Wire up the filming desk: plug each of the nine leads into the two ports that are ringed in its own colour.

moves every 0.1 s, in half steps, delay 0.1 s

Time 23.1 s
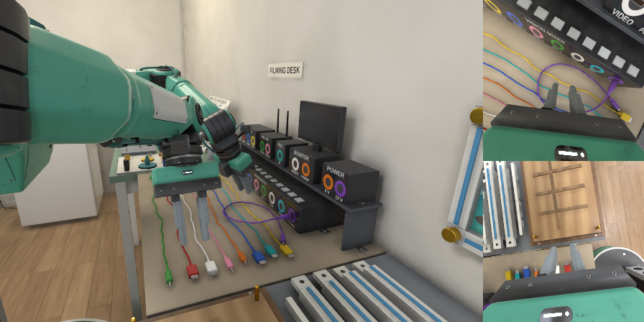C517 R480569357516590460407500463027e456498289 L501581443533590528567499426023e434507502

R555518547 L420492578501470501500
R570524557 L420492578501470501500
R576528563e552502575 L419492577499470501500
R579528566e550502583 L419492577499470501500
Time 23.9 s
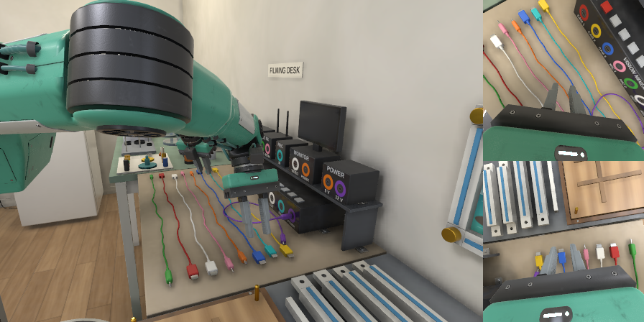C517 R510581382515590460407499463027e474500317 L467578476517590539592499462023e418502533

R570534560501500499500 L419498577499468501500
R555538547 L417500578501466501500
R531540526 L417500576501466501500
R511534509 L419500574501468501500
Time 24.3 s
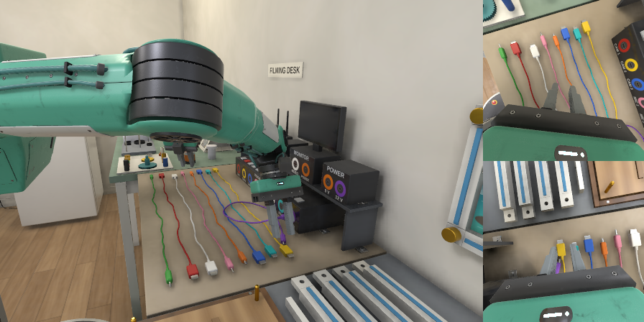C517 R524589393515590460407499463027e480505334 L450578493507590542599499485023e404502547

R501516499 L419500574501468501500
L420500573500466500500
L421500574500466500500
L421500574500468500500
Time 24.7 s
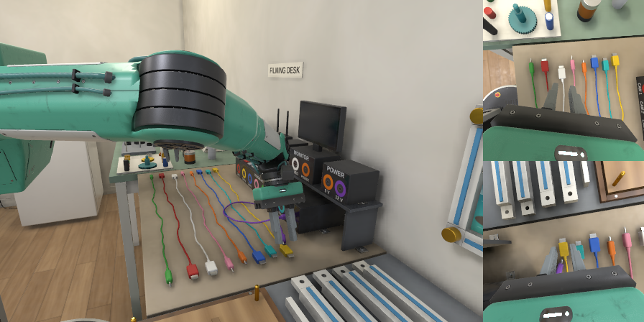C517 R525593394516591460407500463027e481507336 L432578510496590542599499510023e387503560

L424502571501470501500e409500539
L433500560501474501500
L450500543500480500500
L467500527500486500500
